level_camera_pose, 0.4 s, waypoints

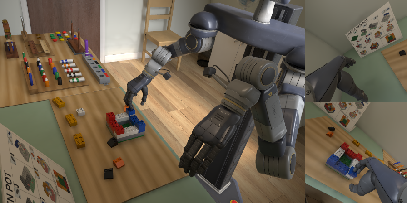R 4 619 897, 5 100 2, -87 5 -49, 39, tips 15 20 125, 23 74 126, 6 75 126, -10 40 66, -21 39 59. L 169 431 431, 0 100 0, 74 0 67, 96, tips 15 12 123, 21 -106 124, 4 -106 125, -13 -107 122, -28 -104 102. Base. Camera 718, 7 55 83, 99 -12 0
R501655474505600502413505451039t500500500i500500500m500500500r500500500l500500500 L542608358500600500574500567096t500500500i500500500m500500500r500500500l500500500 B500500500

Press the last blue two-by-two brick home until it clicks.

R501657473509599505413510452038i501499500m500500499
